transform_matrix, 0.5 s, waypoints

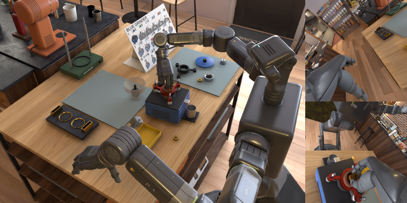R 492 -213 184, 0 0 -100, -61 79 0, 16, tips 16 31 124, 24 62 125, 6 63 125, -10 40 61, -21 39 56. L 398 488 408, 0 0 -100, -100 0 0, 96, tips 15 12 123, 21 -106 124, 4 -106 125, -13 -107 122, -28 -104 102. Base. Camera 27 858 1142, 34 -65 -68, -90 -44 -2
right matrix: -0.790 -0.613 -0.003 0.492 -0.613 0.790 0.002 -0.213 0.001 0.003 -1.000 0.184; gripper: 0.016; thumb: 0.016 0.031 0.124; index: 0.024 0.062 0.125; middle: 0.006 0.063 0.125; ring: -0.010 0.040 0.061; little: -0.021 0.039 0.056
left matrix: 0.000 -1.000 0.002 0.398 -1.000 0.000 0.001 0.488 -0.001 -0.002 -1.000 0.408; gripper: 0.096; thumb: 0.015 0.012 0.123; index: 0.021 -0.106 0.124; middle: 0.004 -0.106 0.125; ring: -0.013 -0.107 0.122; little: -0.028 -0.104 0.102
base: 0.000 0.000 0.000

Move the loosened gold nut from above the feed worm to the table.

right matrix: -0.676 -0.737 -0.006 0.493 -0.737 0.676 0.000 -0.213 0.004 0.004 -1.000 0.192; gripper: 0.001; thumb: 0.016 0.043 0.120; index: 0.023 0.056 0.123; middle: 0.006 0.056 0.122; ring: -0.010 0.041 0.058; little: -0.021 0.040 0.052
left matrix: -0.001 -1.000 0.002 0.399 -1.000 0.001 0.001 0.487 -0.001 -0.002 -1.000 0.408
